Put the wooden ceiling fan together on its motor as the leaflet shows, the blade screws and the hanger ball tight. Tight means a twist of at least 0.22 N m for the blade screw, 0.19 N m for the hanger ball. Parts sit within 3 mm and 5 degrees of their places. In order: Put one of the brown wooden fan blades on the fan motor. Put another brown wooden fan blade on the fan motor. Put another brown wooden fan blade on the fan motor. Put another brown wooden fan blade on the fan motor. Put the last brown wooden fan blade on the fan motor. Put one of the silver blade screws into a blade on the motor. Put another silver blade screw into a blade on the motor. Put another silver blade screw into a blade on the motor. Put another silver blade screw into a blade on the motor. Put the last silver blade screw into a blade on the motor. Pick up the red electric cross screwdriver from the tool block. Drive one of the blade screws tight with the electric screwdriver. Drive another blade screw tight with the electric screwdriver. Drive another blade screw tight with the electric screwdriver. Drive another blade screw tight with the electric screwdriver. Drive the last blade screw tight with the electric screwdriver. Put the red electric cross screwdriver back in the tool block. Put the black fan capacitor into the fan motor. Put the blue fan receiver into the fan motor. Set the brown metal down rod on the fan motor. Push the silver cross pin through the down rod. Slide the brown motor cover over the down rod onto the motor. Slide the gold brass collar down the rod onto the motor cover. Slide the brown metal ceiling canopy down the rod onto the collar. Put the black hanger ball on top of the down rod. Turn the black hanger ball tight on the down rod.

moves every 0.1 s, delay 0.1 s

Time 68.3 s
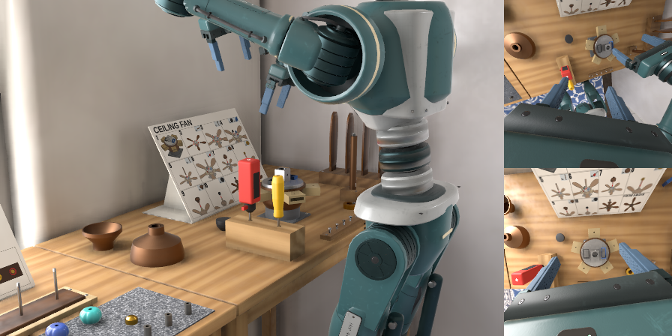C514 R512570701469594514541500591110e593547722 L489538658524594523583468546070e466495572

L488546526514514499500e492537507
L488546524513513500500e494537506
L489548521513512502500e495538504
L490550518513512503500e497537502
L491550515513511504500e498535502
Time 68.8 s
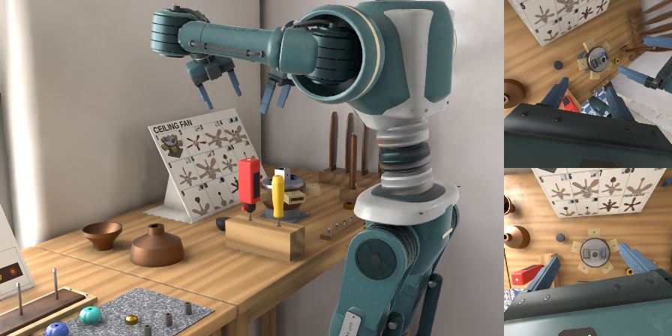C514 R512570701469594514541500591110e593547721 L482563672533587538590459514070e462515576

L492552512513511505500e500536500
L493552510512511506500e502536500
L495553507512510507500e503535499
R500501500 L497553505511510508500e505534498
L498554502511510509500e506534497
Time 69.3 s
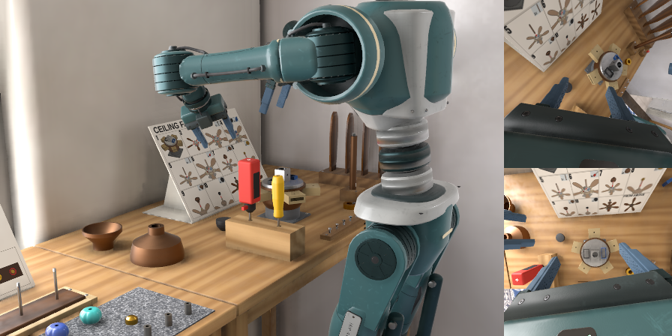C514 R512570701469594514541500591110e593547722 L479590678534580550594468486070e462534576

L501553499510509509500e507533496
L502554496509509510500e508531495
L503550495509509510500
L504546495508508509500
L504538495506507508500
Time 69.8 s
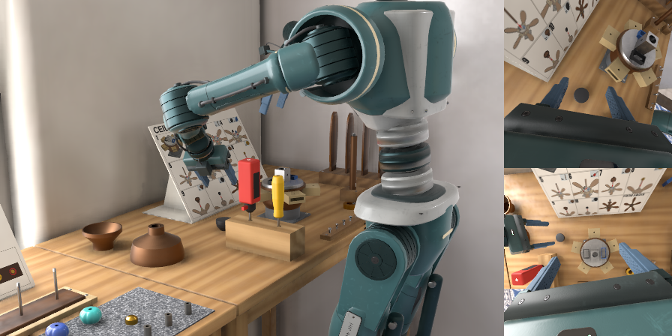C514 R512570701469594514541500591110e593547722 L479618677530576558593489466070e466552574

L503528496504505506500
L501515497503502503500
hold
hold
hold
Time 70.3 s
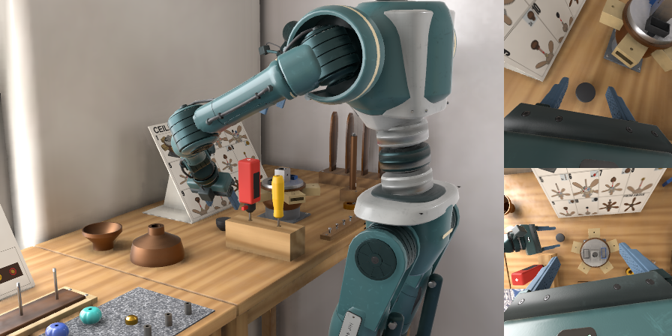C514 R512570701469594514541500591110e593547722 L480631675528574562591500459070e470560573

L501515501
L502529501
L503532501
L500524501e511511508
L500514500e506505506
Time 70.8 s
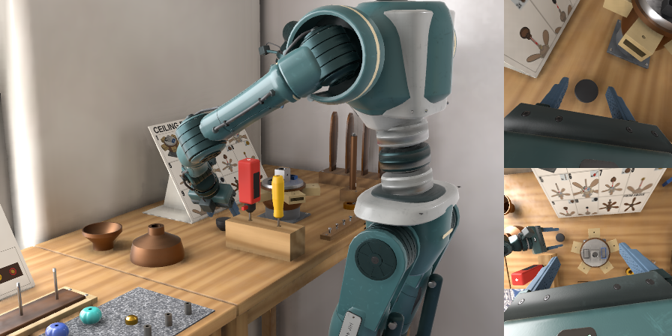C514 R512570701469594514541500591110e593547722 L481640676528574561591500459070e474566575

L499505500
hold
hold
L500500500499500500460
L500500500499500500460
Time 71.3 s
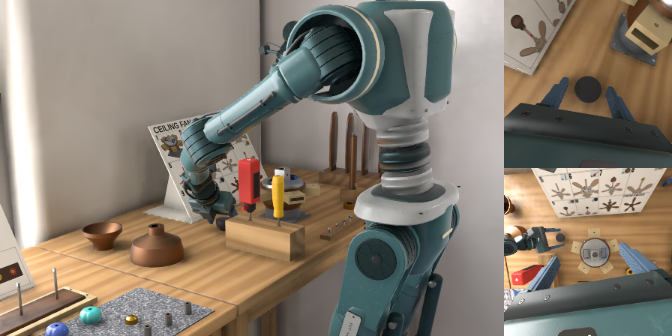C514 R512570701469594514541500591110e593547721 L481644676528574561591500459070e476568577

L500500500500500500460
L500500500500500500460
L500500499500499500460
L500500500500500500490
L499497500500500500490
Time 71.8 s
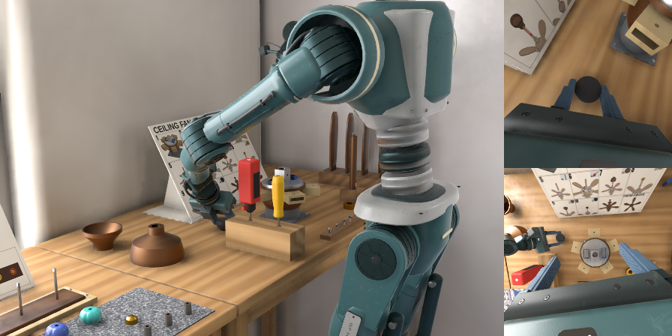C514 R512570701469594514541500591110e593547722 L481644676527574561592500460044e476567577

L500482501500500500490
L499465500500500500490
L497453496
L495450491e477468482
L492448486e479468478
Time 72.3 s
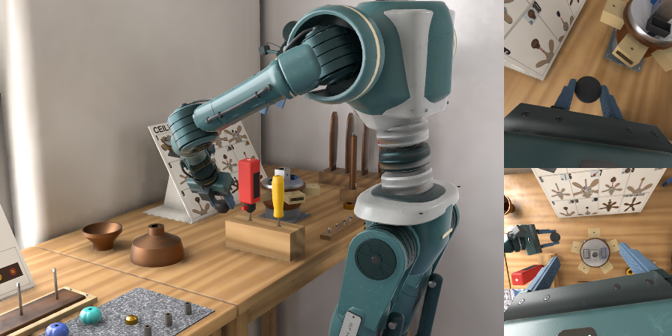C514 R512570701469594514541500591110e593547722 L480628675527574561591500460044e470560573

L490449482500500500500e482469474
R500500500 L490452476e485472470
L491456470e487472465
L492464462
L494475455
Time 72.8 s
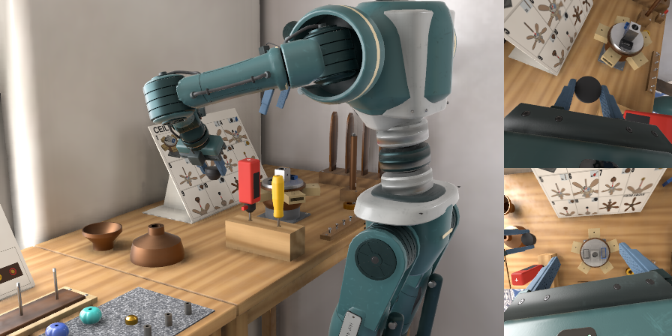C514 R512571701469594514541500591110e593547721 L475603662527574561592500460044e461543558

L497493450
L499511449
L502527454
L504538461
L505545469e509513481
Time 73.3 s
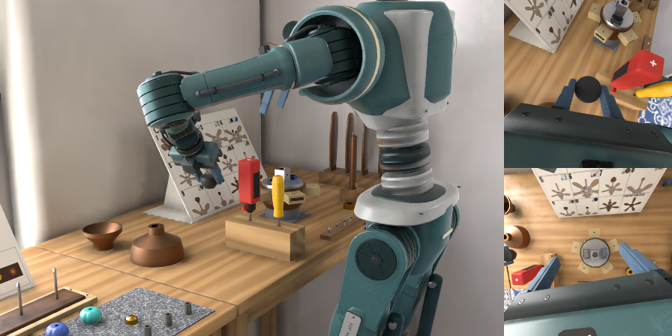C514 R512570701469594514541500591110e593547722 L475606637527574562591500460044e462541533

L505549474e508515489
L505549480e508519495
L505546484e508520498
L504537488e507518500
L502527491e505513501
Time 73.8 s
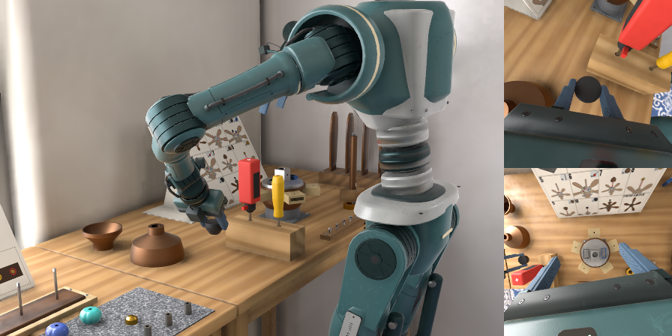C514 R512570701469594514541500591110e593547722 L478631626527574561591500460044e467550528

L501515495500500500500e502506501
Le500501501
hold
hold
L499507501
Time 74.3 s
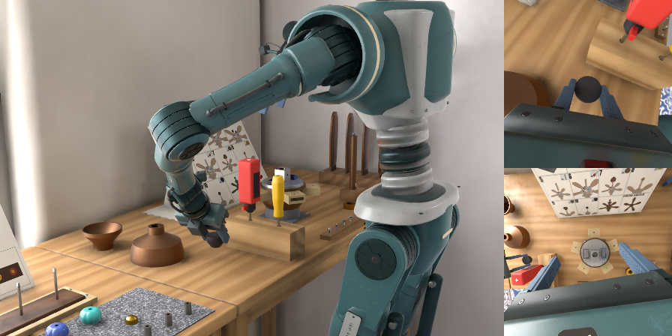C514 R512570701469594514541500591110e593547722 L478636624527574561591500460044e469553528

L499513501
L500513500
L500509500500500500500
L500509500
L500510500
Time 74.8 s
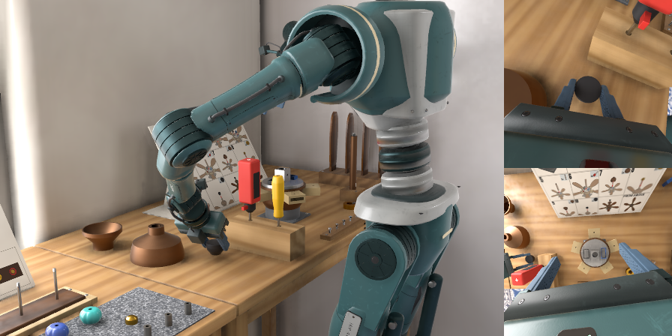C514 R512570701469594514541500591110e593547722 L478642624528574561591500459044e470557529

L500507500
hold
hold
hold
R497488498495502502490 L500501499500500500514
R494474497490506504500
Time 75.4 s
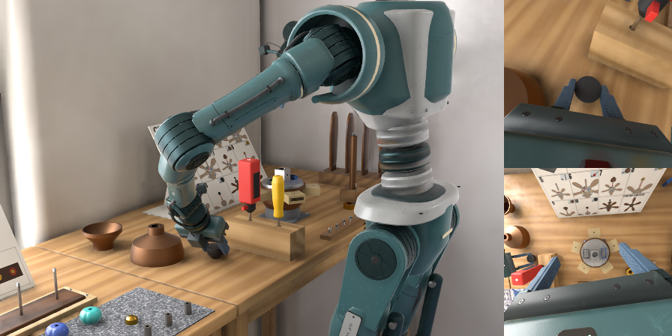C514 R512570701469594514541500591110e593547722 L478644624528574561591500459044e470558530

R492460495485509505500
R490452494481511506500e490480504
R490447493477513507500e494478505
R492447493476513507500 L500497500
R497449492475514507500 L500483500
